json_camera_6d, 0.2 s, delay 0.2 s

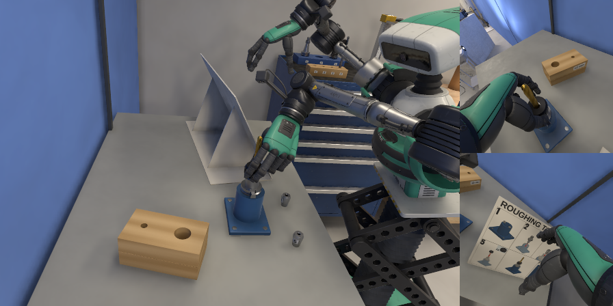R 119 -242 934, -12 86 50, -99 -4 -16, 96, tips 15 -12 123, 21 106 124, 4 106 125, -13 107 122, -28 104 102. L 53 35 743, -47 74 49, 17 -47 87, 45, tips 17 -17 125, 24 -77 125, 7 -76 126, -10 -40 65, -22 -40 58. Base. Camera 1392, 11 -86 -50
{"right": {"position": [0.119, -0.242, 0.934], "rotation": [0.116, 0.507, -0.854, -0.986, -0.042, -0.159], "gripper": 0.096, "thumb": [0.015, -0.012, 0.123], "index": [0.021, 0.106, 0.124], "middle": [0.004, 0.106, 0.125], "ring": [-0.013, 0.107, 0.122], "little": [-0.028, 0.104, 0.102]}, "left": {"position": [0.053, 0.035, 0.743], "rotation": [-0.867, -0.489, -0.095, 0.167, -0.466, 0.869], "gripper": 0.045, "thumb": [0.017, -0.017, 0.125], "index": [0.024, -0.077, 0.125], "middle": [0.007, -0.076, 0.126], "ring": [-0.010, -0.040, 0.065], "little": [-0.022, -0.040, 0.058]}, "base": [0.000, 0.000, 0.000]}

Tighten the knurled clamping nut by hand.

{"right": {"position": [0.118, -0.242, 0.934], "rotation": [0.116, 0.507, -0.854, -0.986, -0.041, -0.159], "gripper": 0.096, "thumb": [0.015, -0.012, 0.123], "index": [0.021, 0.106, 0.124], "middle": [0.004, 0.106, 0.125], "ring": [-0.013, 0.107, 0.122], "little": [-0.028, 0.104, 0.102]}, "left": {"position": [0.055, 0.035, 0.742], "rotation": [-0.813, -0.575, 0.086, 0.382, -0.417, 0.824], "gripper": 0.030, "thumb": [0.016, -0.028, 0.122], "index": [0.023, -0.069, 0.125], "middle": [0.006, -0.067, 0.124], "ring": [-0.010, -0.040, 0.066], "little": [-0.021, -0.039, 0.059]}, "base": [0.000, 0.000, 0.000]}
